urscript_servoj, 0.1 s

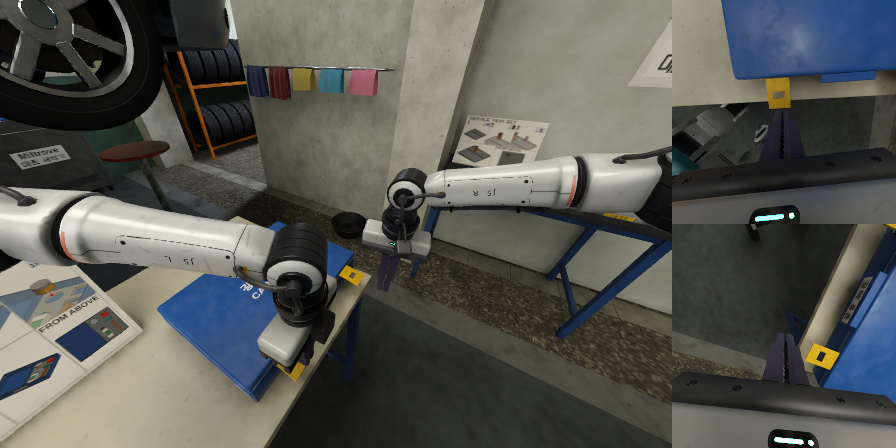R joints 105 36 -114 96 -79 71 -98, 491 -173 118, 2 3 -100, 44 89 4, 3. L joints 100 14 -102 113 -88 81 -26, 350 20 126, 6 6 -100, 83 -56 2, 2. Torso joints 375. Base. Camera 157 -11 559, 80 -11 -59, -13 -99 0
servoj([1.8256, 0.6293, -1.9932, 1.6683, -1.3850, 1.2459, -1.7114]) # right
rq_move(248) # right
servoj([1.7372, 0.2508, -1.7778, 1.9732, -1.5358, 1.4194, -0.4573]) # left
rq_move(250) # left
set_torso([0.375])
set_base([0.000, 0.000, 0.0000])

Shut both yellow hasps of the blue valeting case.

servoj([1.7994, 0.5167, -1.9717, 1.4895, -1.3430, 1.2435, -1.6401]) # right
rq_move(242) # right
servoj([1.7335, 0.2510, -1.7751, 1.9879, -1.5313, 1.4190, -0.5136]) # left
rq_move(243) # left
